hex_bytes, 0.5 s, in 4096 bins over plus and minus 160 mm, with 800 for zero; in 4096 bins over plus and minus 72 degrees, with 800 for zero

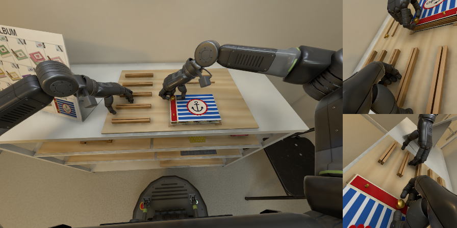R 10 376 337, 1 100 0, -100 1 1, 16, tips 17 25 107, 17 68 108, 6 44 74, -10 40 64, -22 39 59. L -208 387 309, 0 100 1, -67 1 -74, 68, tips 15 -5 124, 20 -88 125, 5 -89 125, -13 -89 122, -27 -92 108. Base. Head -3 47. Camera 1270, 1 82 57, 100 -1 0

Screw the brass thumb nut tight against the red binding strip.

81D8268007FA7FC19FD71800800800800800800800800800800800800800800800800800800800800800489800800800800800800800800800800800800800800800800800800800800
